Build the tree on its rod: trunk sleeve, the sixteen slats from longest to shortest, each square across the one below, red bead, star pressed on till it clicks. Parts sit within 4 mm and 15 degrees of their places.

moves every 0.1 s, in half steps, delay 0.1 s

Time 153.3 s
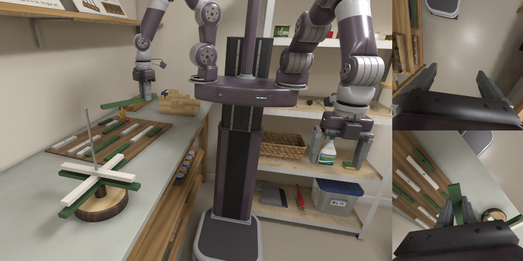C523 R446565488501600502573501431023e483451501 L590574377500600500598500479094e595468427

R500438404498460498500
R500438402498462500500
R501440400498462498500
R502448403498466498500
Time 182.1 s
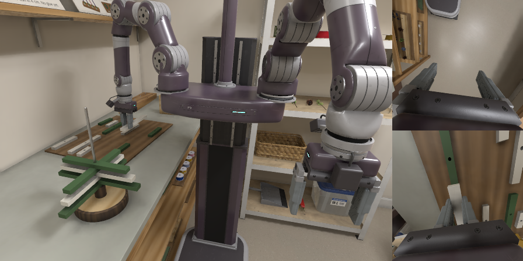C523 R417604503500600500405500530023e430479495 L560574331500600499598500479094e564468381

R464432413498498500500
R468432410
R472430410498498500500
R480430409
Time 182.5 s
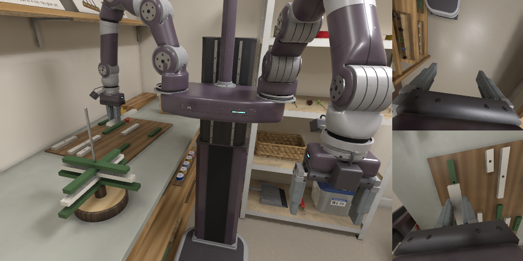C523 R410590485500600500404499529023e431467478 L560574331500600499598500479094e564468381

R490428409498498498500
R498428406
R504428407496498500500
R512428409496498500500
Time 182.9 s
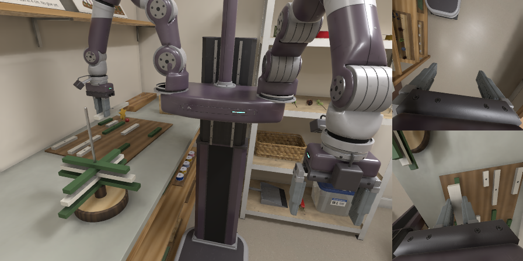C523 R407576466500600501404499528023e439456464 L560574331500600500598500479094e564468381

R520430410498498498500
R527430411498498498500
R529432411
R528430409496498498500
